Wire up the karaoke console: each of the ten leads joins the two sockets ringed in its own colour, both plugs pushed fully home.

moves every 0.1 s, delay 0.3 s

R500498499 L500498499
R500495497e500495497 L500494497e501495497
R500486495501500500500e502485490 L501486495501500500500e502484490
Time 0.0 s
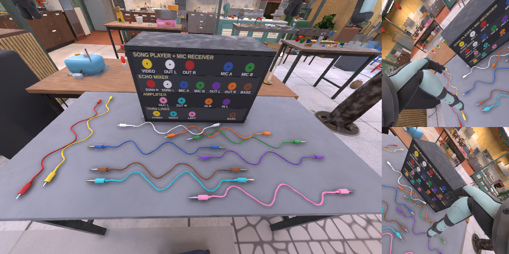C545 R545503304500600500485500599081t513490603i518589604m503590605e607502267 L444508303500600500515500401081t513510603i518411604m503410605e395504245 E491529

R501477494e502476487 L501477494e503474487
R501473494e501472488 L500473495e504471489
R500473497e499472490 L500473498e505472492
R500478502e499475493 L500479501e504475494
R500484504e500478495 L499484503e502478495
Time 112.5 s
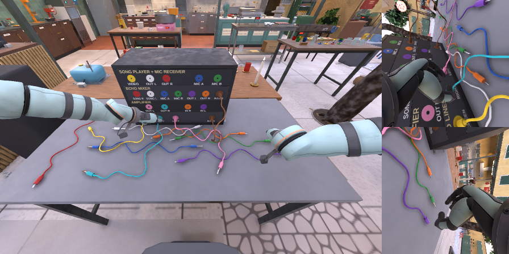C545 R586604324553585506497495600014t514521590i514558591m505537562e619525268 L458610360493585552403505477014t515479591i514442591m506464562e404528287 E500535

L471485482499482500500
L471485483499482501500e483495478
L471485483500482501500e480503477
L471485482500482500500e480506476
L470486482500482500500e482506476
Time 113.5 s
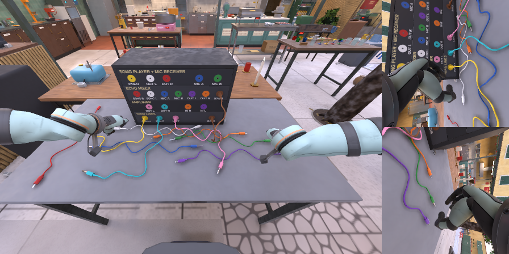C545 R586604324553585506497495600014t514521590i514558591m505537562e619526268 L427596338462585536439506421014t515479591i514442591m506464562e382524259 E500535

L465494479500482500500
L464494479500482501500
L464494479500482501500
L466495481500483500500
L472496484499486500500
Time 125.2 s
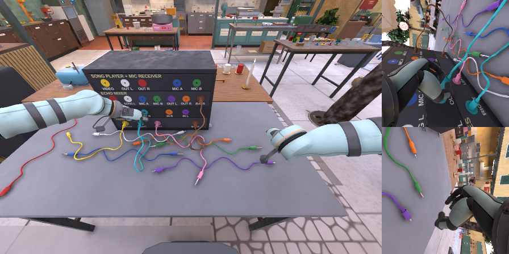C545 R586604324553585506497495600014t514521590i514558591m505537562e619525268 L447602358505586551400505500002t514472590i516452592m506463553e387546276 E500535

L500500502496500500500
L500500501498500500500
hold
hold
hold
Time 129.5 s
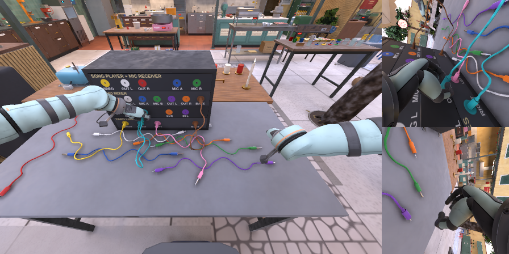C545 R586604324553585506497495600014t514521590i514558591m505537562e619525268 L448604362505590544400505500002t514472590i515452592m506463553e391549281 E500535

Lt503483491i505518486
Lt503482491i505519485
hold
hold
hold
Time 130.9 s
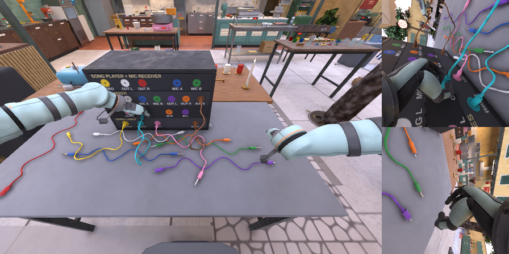C545 R586604324553585506497494600014t514521590i514558591m505537562e619525268 L447603364505590544400505500003t515472590i516452592m506462552e393549282 E500535

L498498506
L498498506
L498498506
L498497505
L498497505
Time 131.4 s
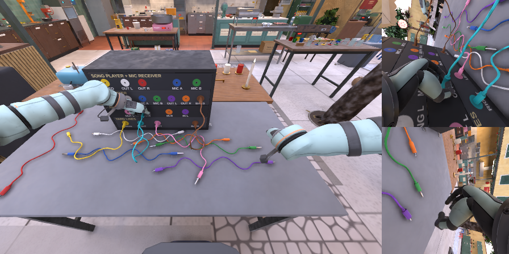C545 R586604324553585506497494600014t514521590i514558591m505537562e619525268 L447602367505590544400505501002t516472590i516452592m506462552e394551284 E500535

L498497505
L498497505
L498497507
L497497508t502478486i505522483e506507505
L497497509e506508504
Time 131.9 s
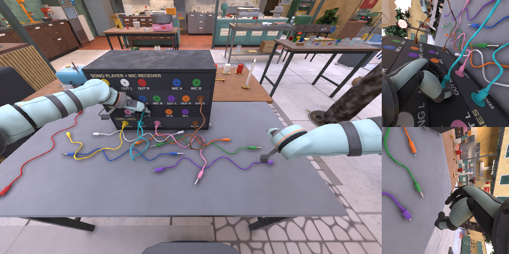C545 R586604324553585506497494600014t514521590i514558591m505537562e619525268 L447602369505590543400505501002t516471590i516452592m506462552e396552285 E500535

Le505505504
hold
hold
hold
L498497502t499489494i502513492
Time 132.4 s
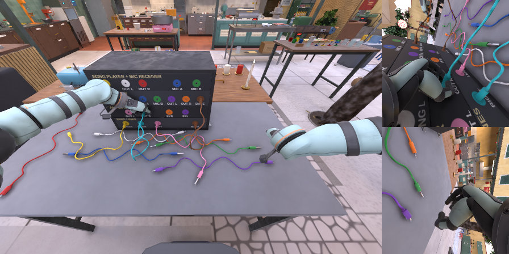C545 R586604325553585506497494600014t514521590i514558591m505537562e619526269 L447603371505590544400505501002t518471589i516451592m506462552e397554287 E500535

L499497499t499500500i500501500
L499498499t500501500i500499500
L499498499t500502500i500499500
Lt500502500i500499499
Lt500503501i500499499
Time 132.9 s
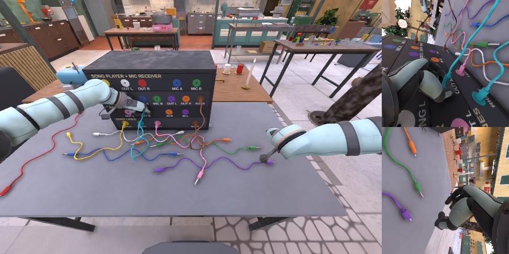C545 R586604324553585506497495600014t514521590i514558591m505537562e619526268 L447602369505590544400505500003t518472589i516450593m506462552e396554285 E500535

Lt498508501i499492499m500501504
Lt497506501i498492499m500501505
Lt497503501
Li499499499m500500505
L500494497t499500500i500501500m500500505
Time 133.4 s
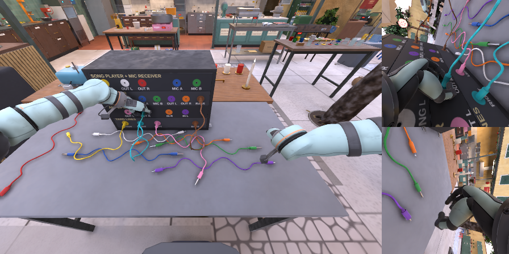C545 R586604324553585506497495600014t514521590i514558591m505537562e619525267 L447602369505590544400505500011t517477590i515444592m506462554e395553285 E500535

L500484492i500502500
L499477484501498500500m500501503
L499478473503493501500
L499483464504489501500
L499488460505486500500e477472467
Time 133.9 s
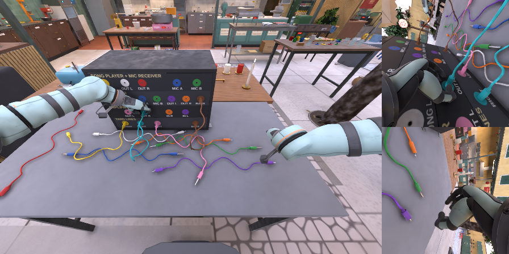C545 R586604324553585506497495600014t514521590i514558591m505537562e619525267 L447598367505590544400505500014t515479590i514442592m506463561e394552283 E500535

L496491460505484500500
L491492465503483500500
L486492472502483500500
L481492479501483500500
L477493482500482500500
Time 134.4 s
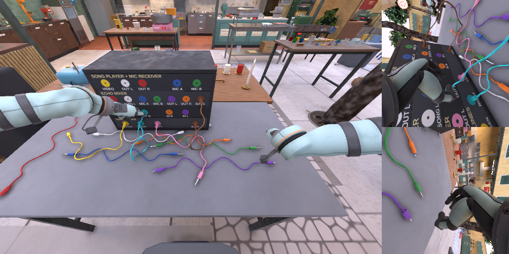C545 R586604324553585506497495600014t514521590i514558591m505537562e619525268 L444591348491585551403505475014t515479590i514442592m506464562e382538268 E500535

L475492483499482500500
L476491483499482500500
L476492484500482500500
L476493484500482500500
L475493484500482500500
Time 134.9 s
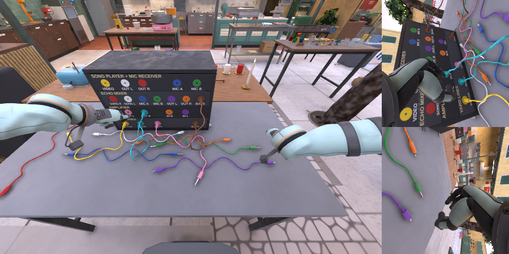C545 R586604324553585506497495600014t514521590i514558591m505537562e619525268 L432587337475585547417506445014t515479590i514442592m506464562e376533253 E500535

L474494485500482500500
L473497485500482500500
L472499486499482501500
L471500487499482501500
L471501487500482500500
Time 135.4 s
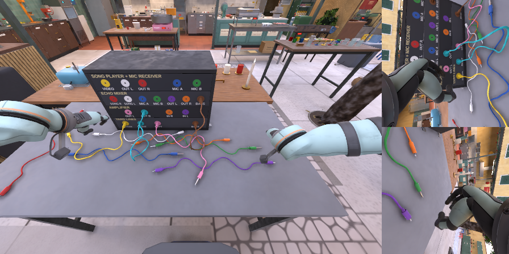C545 R586604324553585506497495600014t514521590i514558591m505537562e619526268 L417584329461585536440506420014t515479590i514442592m506464562e373531242 E500535

L470502487500482500500
L469503488500482500500
L469504488500482501500
L471503489500483501500
L476502490500486500500
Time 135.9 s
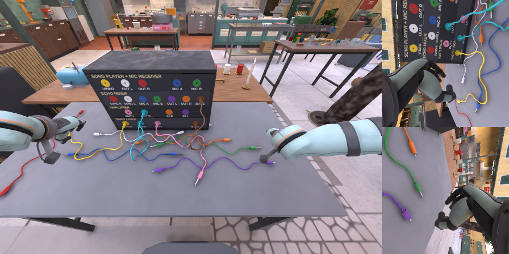C545 R586604324553585506497495600014t514521590i514558591m505537562e619526268 L400586322451585520471506404014t515479590i514442592m506464562e372530233 E500535

L484501493500491500500
L492499496500495501500
hold
L501498499500500500500
hold
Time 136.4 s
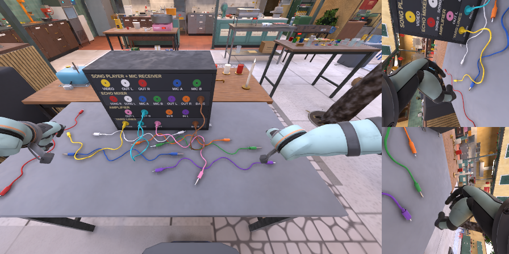C545 R586604324553585506497495600014t514521590i514558591m505537562e619526268 L388588317448585507495506400014t515479590i514442592m506464562e372529229 E500535

hold
B498498500
B491491500
B481480500
B471469500
L507493494 B465463501
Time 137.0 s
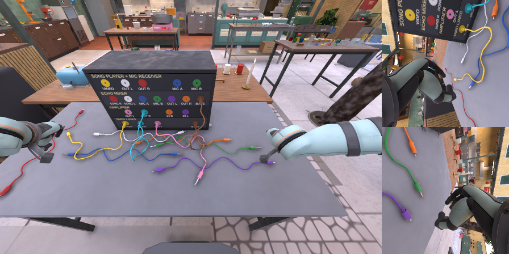C545 R587604324553585506497495600014t514521590i514558591m505537562e619525268 L388588316447585507496506400014t515479590i514442592m506464562e373529229 E500535

B464462501
B467465500
B473472500
B483482500
hold
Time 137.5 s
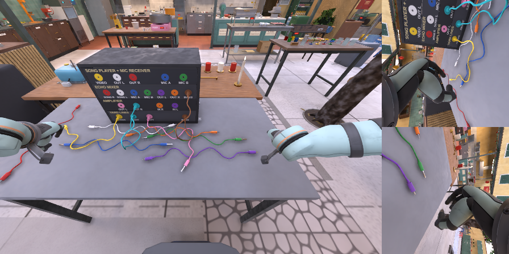C545 R587604324552585507497494600014t514521590i514558591m505537562e619526268 L388587316447585507496506400014t515479590i514442592m506464562e371529230 E500535

hold
L512505505500495500500 B500500500
L531506505500489500500
L545505503500484500500
L552507504500482500500
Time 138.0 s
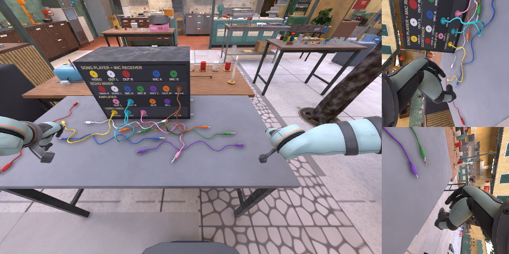C545 R586604325553585506497495600014t514521590i514558591m505537562e618526269 L387588317447585507496506400014t515479590i514442592m506464562e371529230 E500535

L553509508500482500500
L552511509500481500500e537507574
L551510509500481500500e548498568
L551509508500481501500
L552509506500481500500
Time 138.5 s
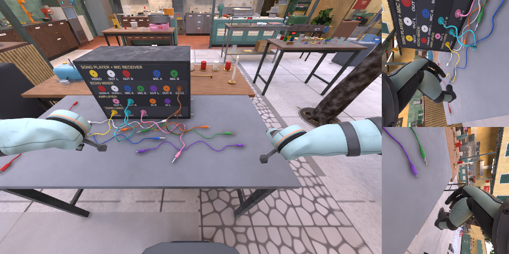C545 R586604324553585506497494600014t514521590i514558591m505537562e619526268 L410593320448585491525505403014t515479590i514442592m506464562e378536261 E500535

L553509506500481500500e568483542
L552510507500481500500e573481533
L551509507501482499500e574486524
L551509507501482499500e571493516
L550511507500482499500e567504511
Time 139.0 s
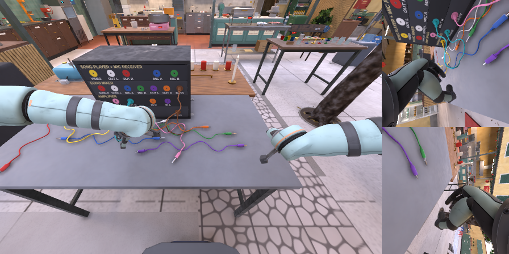C545 R586604324553585506497494600014t514521590i514558591m505537562e619525268 L439599324454584473557505418014t515479590i514442592m506464562e410531291 E500535

L550513507500483499500e565512506
L548517506501485499500
L542525506501490499500
L536533505500494499500
L527533503e526544498
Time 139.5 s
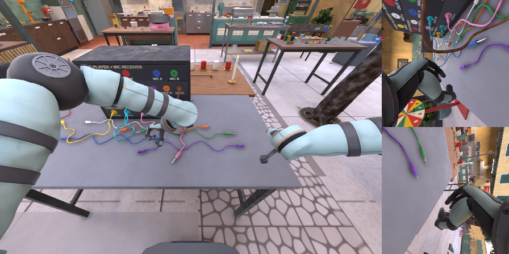C545 R586604324553585506497495600014t514521590i514558591m505537562e619525268 L468606328466584458582506443014t515479590i514442592m506464562e449528299 E500535

L519527501e517537497
L509515500
hold
hold
hold
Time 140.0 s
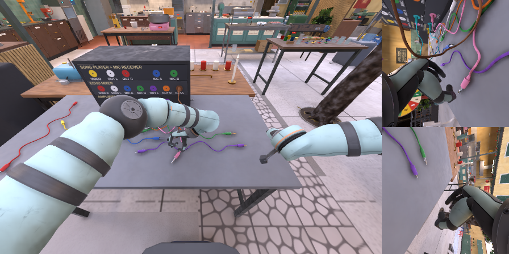C545 R586604324553585506497495600014t514521590i514558591m505537562e618525268 L486622330471584455588505453014t515479590i514442592m506464562e469548298 E500535

hold
hold
L498499499
hold
L498498499
hold
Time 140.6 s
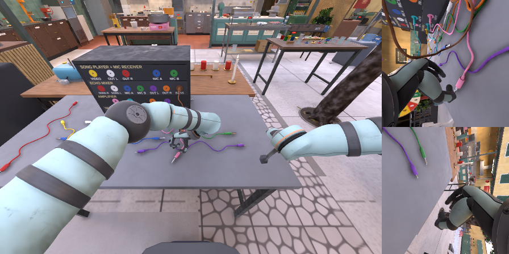C545 R586604324553585506497495600014t514521590i514558591m505537562e618525268 L487623330471585455588505453014t515479590i514442592m506464562e469549298 E500535

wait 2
L498510498500502500500
L496521498500504500500
L497523498
L498519499
L499510498
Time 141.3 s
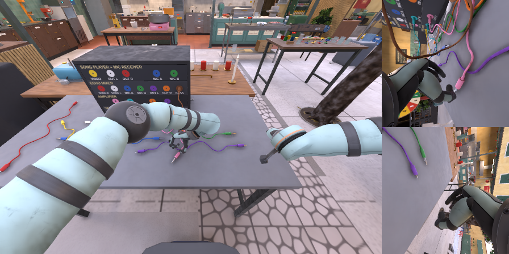C545 R586604324553585506497495600014t514521590i514558591m505537562e618525268 L486625330470585456587505451014t515479590i514442592m506464562e469550298 E500535

L499502498
Lt501496501i501505500
hold
hold
Li500505500
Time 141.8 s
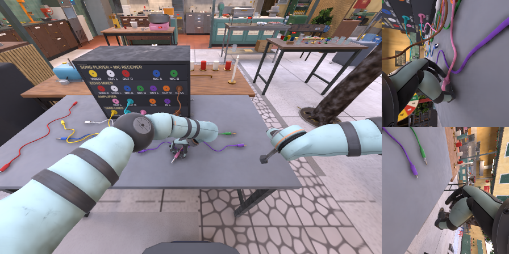C545 R586604324553585506497494600014t514521590i514558591m505537562e618525268 L486633330469585456586505450013t514478589i514442592m506464562e470557298 E500535

Li500505500
Lt501498500
Lt501497500i500505500
hold
Lt501501500i500501500
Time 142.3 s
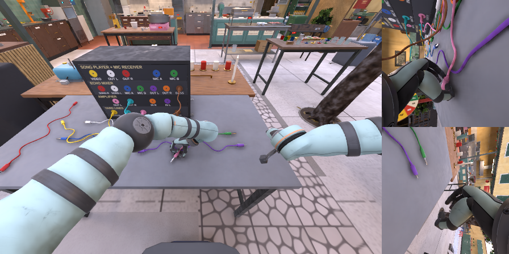C545 R586604324553585506497495600014t514521590i514558591m505537562e618525268 L486633331469585457586505450006t514475590i515448591m506464562e470557298 E500535

Lt501498499i501503498m500500499
Lt501495498i501506497m500500497
Lt501494498
Lt502494498i501507498m500500497
Lm500500497
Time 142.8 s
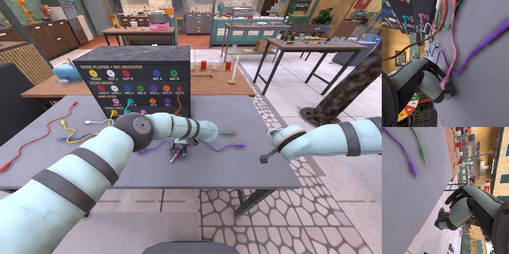C545 R586604324553585506497495600014t514521590i514558591m505537562e619525268 L486633331469585457586505450005t514474590i515450591m506464562e470557298 E500535

Lt501494498
Lt501493498i501507497m500500497
hold
L499493498t502488495i502511494m500500497
L499479498t503482491i504517490
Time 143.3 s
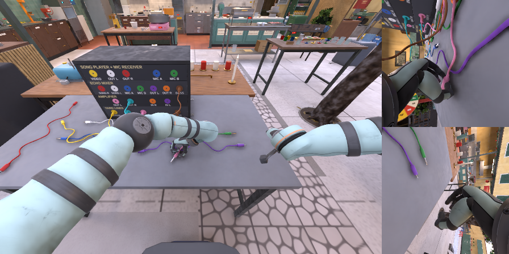C545 R586604324553585506497494600014t514521590i514558591m505537562e618525268 L486633331469585457586505450003t514473589i515451591m506464557e470557298 E500535

L497465498500503500500t503484491i504516490m500499498
L495457496500508500500t502486493i503514492
L494458493500512500500t502484492i503516490m500499499
L492462491500516500500t503482490i504517488e479467501
L490465491500518500500t503482490i504518488
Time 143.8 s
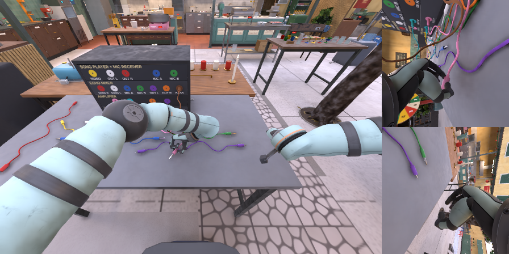C545 R586604324553585506497495600014t514521590i514558591m505537562e618525267 L485623330468585458584505446003t514472590i515451592m506463554e468549298 E500535

L489467492499518500500
L490467492499518500500
L491467491500518500500
L491470491500517501500
L492475492499514501500e480488496
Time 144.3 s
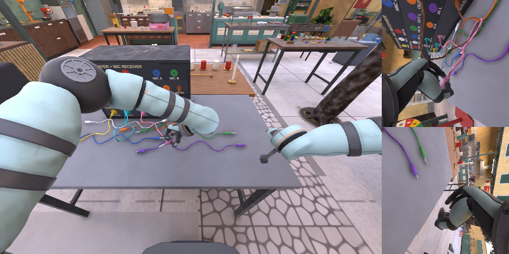C545 R586604324553585506497495600014t514521590i514558591m505537562e619525267 L481603326457585470563505422002t514472590i515452592m506463553e456529298 E500535

L495482495499509500500e484495498
L497492498
Lt503484491i504516489
Lt502488494i503512492m500499499
Lt501492497i502509495
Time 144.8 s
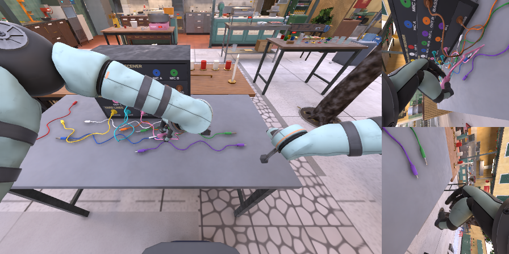C545 R586603324553585506497495600014t514521590i514558591m505537562e619525267 L477590323451585482541505409002t514472590i515452592m506463553e444518296 E500535

hold
hold
hold
B502506500
B505515500
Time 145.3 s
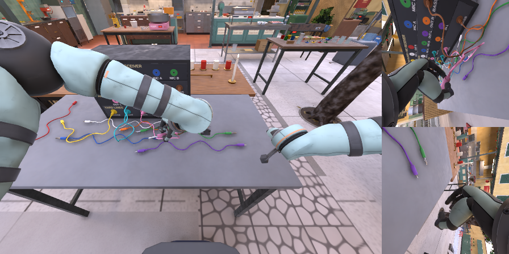C545 R586603324553585506497495600014t514521590i514558591m505537562e619525267 L477591323450585482542505409003t514472590i516452592m506462552e444518295 E500535

B508526500
B511536500
B514545500
B516552500
B518557500
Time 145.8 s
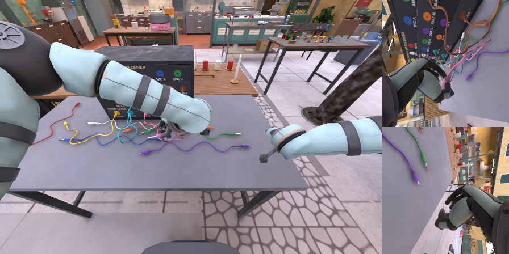C545 R585604324552585506497494600014t514521590i514558591m505537562e618525268 L476591324450585482542505409003t514472590i516452592m506462552e443518295 E500535

B519560500
B519561500
B519562500
B518559500
B517554500
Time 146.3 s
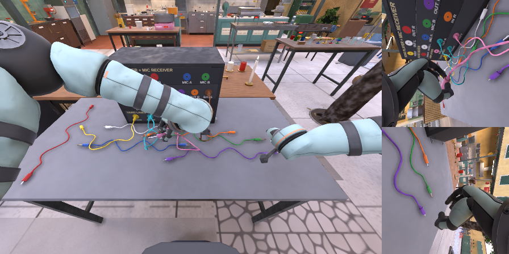C545 R586603324553585506497495600014t514521590i514558591m505537562e622525266 L477591323450585482542505409003t514472590i516452592m506462552e447518294 E500535

B515549500
B513541499
B510531500
B507522500
B504511500
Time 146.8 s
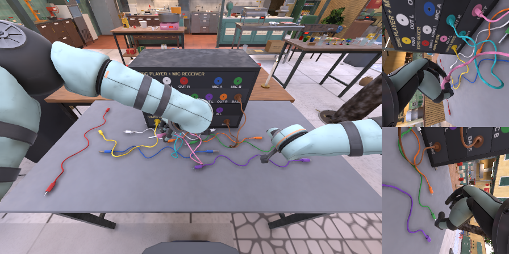C545 R587603323553585506497495600014t514521590i514558591m505537562e622525266 L477591323451585482542505409003t514472590i516452592m506462552e447518294 E500535

hold
hold
hold
Lt503492496
hold
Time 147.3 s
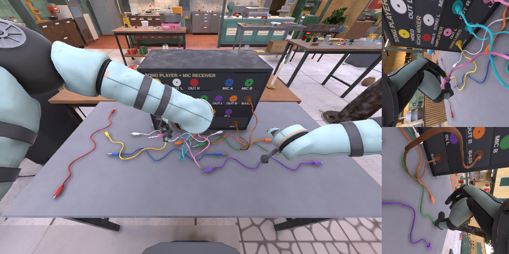C545 R587603323553585506497495600014t514521590i514558591m505537562e620525267 L477591323450585482542505409003t514472590i516452592m506462552e445518295 E500535

hold
hold
hold
L500499500500505500500
L499500502500511500500
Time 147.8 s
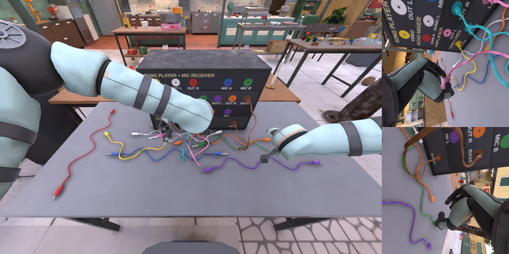C545 R586603324553585506497495600014t514521590i514558591m505537562e619525267 L477591323450585482542505409003t515473590i516452592m506462552e444518295 E500535

L499501504500515500500
L499501505500517500500
L500501505501518499500
L500501504501519499500e477520504
L499501504500519500500e475521503
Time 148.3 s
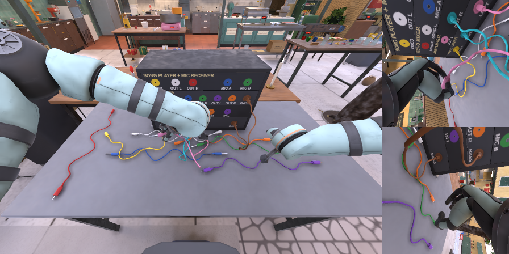C545 R586603324553585506497495600014t514521590i514558591m505537562e619525267 L477591325448585490525504403003t515473590i516452592m506462552e440520296 E500535

L499501505500518500500e476522502
L499501505500518500500i501509494
L499501504500519500500t501491496i501510494
L499501505501519500500t501492497i501509495
R499498499 L499501505501518500500
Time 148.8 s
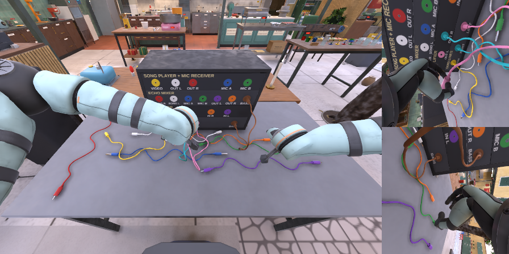C545 R586604324553585506497495600014t514521590i514558591m505537562e619525267 L478593329448585509490505401003t515473590i516452592m506462552e428530298 E500535

L499501504500518499500
L499501504500519499500
L499501505500519500500t501490496i501510494
L499501505500518500500
L499501505500518500500t501491497i502509495
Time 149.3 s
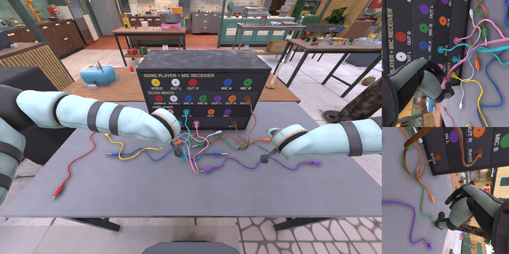C545 R586603324553585506497495600014t514521590i514558591m505537562e619525267 L478594333455585527456505410004t515473590i516452592m506462552e416539296 E500535

L499501505500519500500t501490496i502509494
L499501505501519500500
L499501505501518499500t501488495i502511493
L498501506500518499500t501489495
L498501506500519500500t501492496i502509494
